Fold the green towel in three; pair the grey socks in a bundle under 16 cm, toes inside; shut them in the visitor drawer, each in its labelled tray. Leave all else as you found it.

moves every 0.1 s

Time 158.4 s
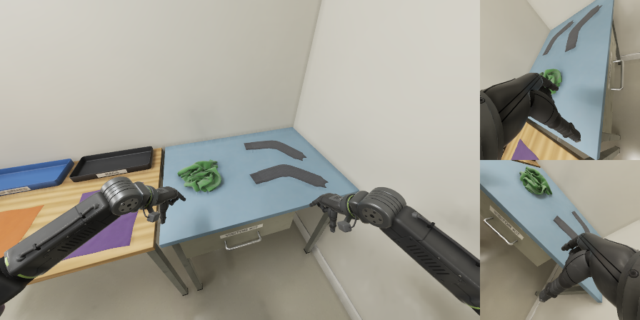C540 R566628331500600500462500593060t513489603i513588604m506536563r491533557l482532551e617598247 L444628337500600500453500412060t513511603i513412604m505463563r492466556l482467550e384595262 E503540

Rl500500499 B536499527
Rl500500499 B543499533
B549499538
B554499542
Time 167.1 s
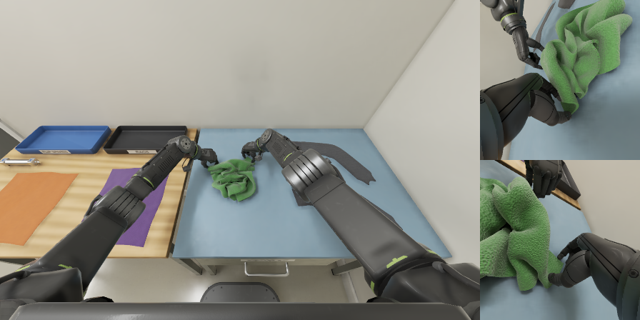C550 R510661385500600500422500563019t512517604i512562606m506537563r491534555l482533550e539583307 L466661375496598517403500474014t512479605i513443605m505463563r492466556l482467550e426601294 E500550

Re502502498 Li500499501
Re502502498
Rt501499500e502502498
Re502502498
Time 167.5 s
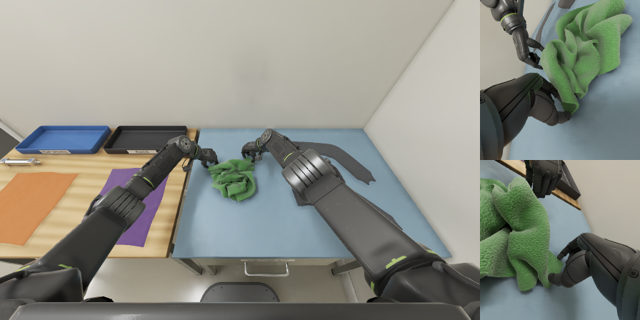C550 R510661385500600500422500563019t512517604i512562606m506537563r491534555l482533550e539583307 L466661375496598517403500474014t512479605i513442606m505463563r492466556l482467550e426601294 E500550

Re502501498
Re502500499
Re501500499
Rt501498501e501501498 Li500500499
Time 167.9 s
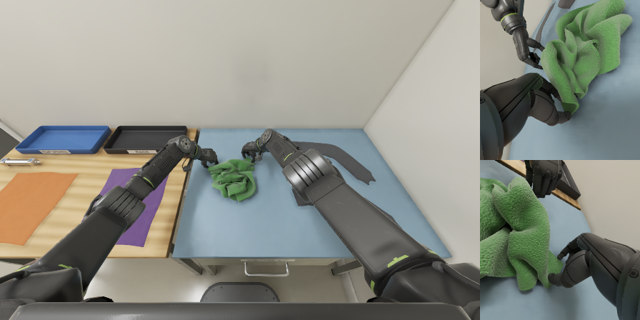C550 R510661385500600500422500563020t513517604i512562606m506537563r491534555l482533550e539583307 L466661375496598517403500474014t512479605i513442606m505463563r492466556l482467550e426601294 E500550

Re501501498
Re502501498
Re501501498
R501499497
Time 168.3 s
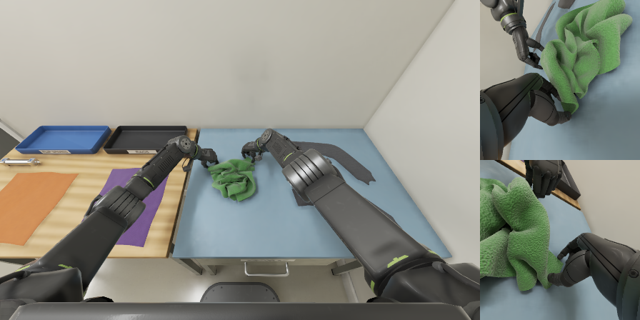C550 R510661385500600500422500563020t513517605i512562606m506537563r491534555l482533550e539583307 L466661375496598517403500474014t512479605i513442605m505463563r492466556l482467550e426601294 E500550

R501501497t500499500e511513495 L501501499
R501502497e513516494 L500502499
Re510513495 Li500501500
Re505506497
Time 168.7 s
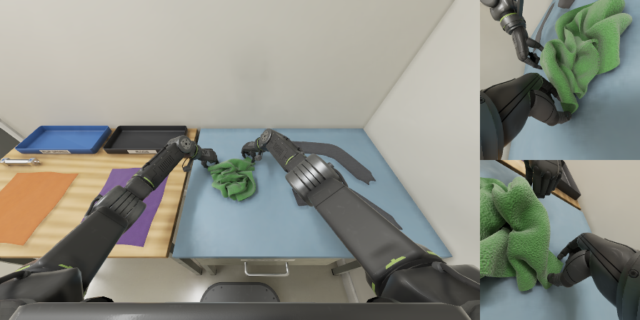C550 R510661386500600500422500563020t513517605i512562606m506537563r491534555l482533550e542587306 L466661375496598517403500474014t512479605i513442605m505463563r492466556l482467550e426601295 E500550

Re502502498
R501501497t500499500e501500498
Ri500499499e501501498
hold
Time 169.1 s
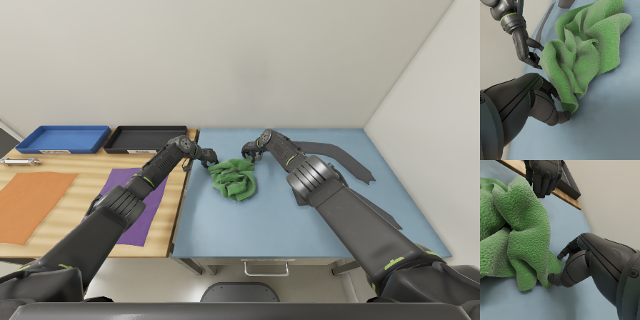C550 R510661386500600500422500563020t513517605i512562606m506537563r491534555l482533550e542587306 L466661375496598517403500474014t513479605i513442605m505463563r492466556l482467550e426601295 E500550

Rt500499500 Li499500500
Lt500500499
hold
Ri500501501 L500501499i500500501
hold
Rt499499500 Lt501497500i501504500m500500499r500500499
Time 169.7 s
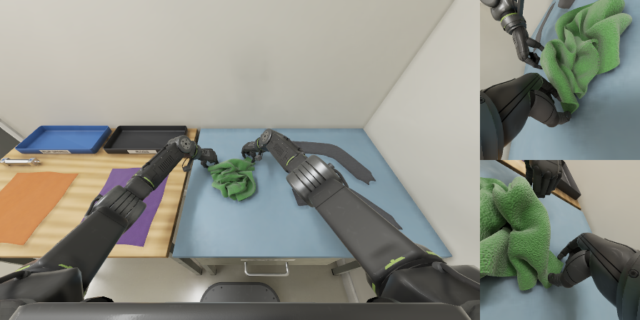C550 R510661386500600500422500563020t513517604i513562606m506537563r491534555l482533550e542587306 L466661375496598517403500474013t512479604i512443606m505463563r492466556l482467550e426601295 E500550

Lt501490498i502510497m500500497r500500498l500500498
Lt501490498i502510497r500500497l501500498
Lt500494499i501506498m500500497
Ri500500499 Lt500500501i500499501m500500497r500500498l501500498
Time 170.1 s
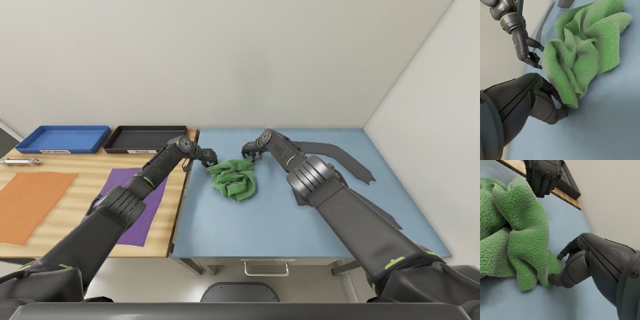C550 R510661386500600500422500563020t513517604i513562606m506537563r491534555l482533550e542587306 L466661375496598517403500474001t513470602i514451603m505463559r492466553l483467548e427601295 E500550

Lt499503501i499497501r500500498l500500498
Rt500504501i500494500 Lt500499500i500502500m500500498
Rt500504500i500496500 L501501499t501492498i501507498m500500498r500500498l500500498
Rt500504500i500496500 Lt501489497i501510497m500500497r500500498
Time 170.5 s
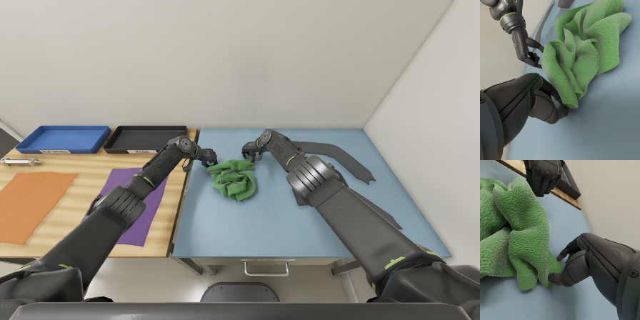C550 R510661386500600500422501563017t513518605i513558605m506537563r491534555l482533550e542587306 L466661375496598517403500474000t513469603i514453603m505463556r492466551l482467546e427602295 E500550

Rt500506500i500495500 Lt501490497r500500498l500499498
L500500499i501508497m500500498r500499498
Ri500496500 Lm500499498l500499498
Rt500506500i501495500 Lt501491497r500499498
